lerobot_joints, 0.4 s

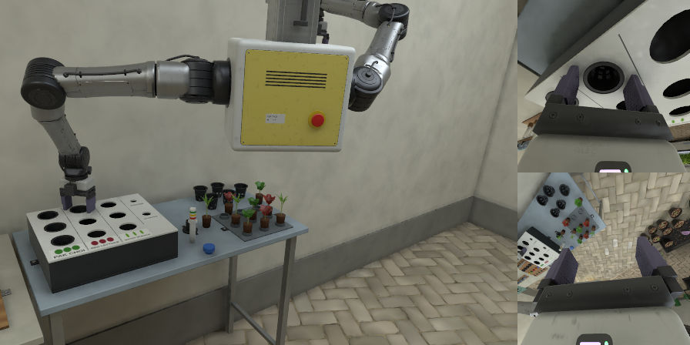R joints 131 37 -112 83 121 -98 41, 545 -248 654, 0 0 -100, 0 -100 0, 94. L joints 74 90 -126 97 82 -38 -9, 265 599 113, 1 -1 -100, -34 -94 1, 72. Torso joints 510. Base. Camera -1066 306 706, 92 -22 -33, -20 -98 7
{"right_j1.pos": 130.7, "right_j2.pos": 37.4, "right_j3.pos": -112.2, "right_j4.pos": 82.7, "right_j5.pos": 120.5, "right_j6.pos": -98.3, "right_j7.pos": 41.2, "right_grip.pos": 100, "left_j1.pos": 74.0, "left_j2.pos": 89.6, "left_j3.pos": -125.8, "left_j4.pos": 96.7, "left_j5.pos": 82.1, "left_j6.pos": -38.3, "left_j7.pos": -9.4, "left_grip.pos": 77, "t1.pos": 509.6, "forward.pos": 0.0, "left.pos": 0.0, "turn_left.pos": 0.0}

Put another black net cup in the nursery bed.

{"right_j1.pos": 130.7, "right_j2.pos": 37.4, "right_j3.pos": -112.2, "right_j4.pos": 82.8, "right_j5.pos": 120.6, "right_j6.pos": -98.3, "right_j7.pos": 41.3, "right_grip.pos": 100, "left_j1.pos": 74.7, "left_j2.pos": 90.8, "left_j3.pos": -124.8, "left_j4.pos": 98.5, "left_j5.pos": 80.8, "left_j6.pos": -40.2, "left_j7.pos": -8.4, "left_grip.pos": 77, "t1.pos": 509.6, "forward.pos": 0.1, "left.pos": -0.1, "turn_left.pos": 0.0}
